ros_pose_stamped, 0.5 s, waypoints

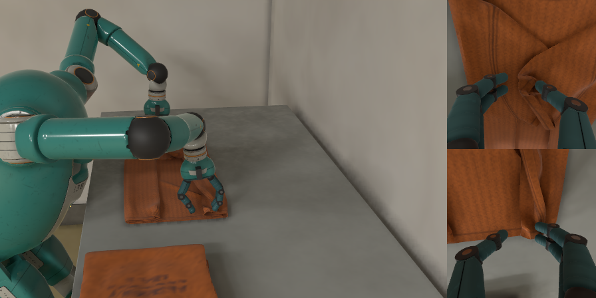R 483 -53 34, 12 3 -99, 98 17 13, 44, tips 0 -31 145, 12 30 146, -12 30 146. L 293 429 39, -4 -1 -100, 98 17 -4, 45, tips 0 32 145, 12 -30 147, -12 -30 146. Base. Camera 564 -1425 763, -2 93 -38, 100 2 1
right_pose: {position: {x: 0.4825, y: -0.0530, z: 0.0335}, orientation: {x: 0.642, y: 0.764, z: 0.050, w: 0.040}}
right_gripper: {position: 0.0443}
right_thumb: {thumb_x: 0.0000, thumb_y: -0.0314, thumb_z: 0.1454}
right_index: {index_x: 0.0115, index_y: 0.0299, index_z: 0.1463}
right_middle: {middle_x: -0.0115, middle_y: 0.0301, middle_z: 0.1465}
left_pose: {position: {x: 0.2926, y: 0.4290, z: 0.0388}, orientation: {x: -0.644, y: -0.765, z: 0.017, w: 0.013}}
left_gripper: {position: 0.0446}
left_thumb: {thumb_x: 0.0000, thumb_y: 0.0316, thumb_z: 0.1455}
left_index: {index_x: 0.0115, index_y: -0.0300, index_z: 0.1467}
left_middle: {middle_x: -0.0115, middle_y: -0.0302, middle_z: 0.1464}
base: {forward: 0.0000, left: 0.0000, turn_left: 0.000}

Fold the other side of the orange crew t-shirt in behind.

right_pose: {position: {x: 0.4792, y: -0.0527, z: 0.0336}, orientation: {x: 0.643, y: 0.765, z: 0.020, w: 0.014}}
right_gripper: {position: 0.0439}
right_thumb: {thumb_x: 0.0000, thumb_y: -0.0318, thumb_z: 0.1456}
right_index: {index_x: 0.0115, index_y: 0.0298, index_z: 0.1464}
right_middle: {middle_x: -0.0115, middle_y: 0.0300, middle_z: 0.1465}
left_pose: {position: {x: 0.2877, y: 0.4293, z: 0.0389}, orientation: {x: -0.644, y: -0.764, z: 0.027, w: 0.021}}
left_thumb: {thumb_x: 0.0000, thumb_y: 0.0313, thumb_z: 0.1455}
left_index: {index_x: 0.0115, index_y: -0.0299, index_z: 0.1468}
left_middle: {middle_x: -0.0115, middle_y: -0.0298, middle_z: 0.1463}
base: {forward: 0.0000, left: -0.0001, turn_left: 0.000}
